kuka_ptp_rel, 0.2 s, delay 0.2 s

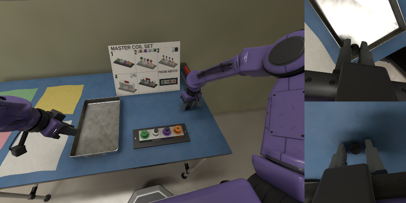R joints 132 24 9 96 -23 -48 22, 522 -312 17, 0 0 -100, 11 -99 0, 37. L joints 170 -15 -14 133 66 -49 -83, 415 246 154, 22 -22 -95, -71 -71 0, 18. Torso joints 741. Base. Head -12 50. Camera 126 -16 603, 63 -13 -77, -21 -98 0

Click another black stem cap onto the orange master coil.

L: GRIP(0.0)
